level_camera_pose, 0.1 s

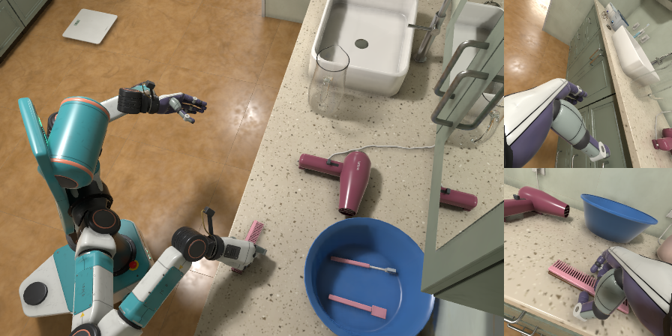R -40 1082 338, 17 92 35, 94 -5 -34, 22, tips 17 20 106, 17 77 105, 6 36 86, -9 31 77, -18 32 68. L -210 1042 787, 87 29 -40, -25 -43 -87, 93, tips 15 10 122, 21 -103 119, 4 -105 123, -13 -106 119, -28 -101 98. Camera 1937, -2 88 48, 100 3 0
R490770334517592535594495466022t500500500i500500500m500500500r500500500l500500500 L448760447587529460475457413093t500500500i500500500m500500500r500500500l500500500

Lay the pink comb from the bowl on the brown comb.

R490768334518592535594495466021t500499500i500499500m500500501l500500503 L448760447587529460474457413093
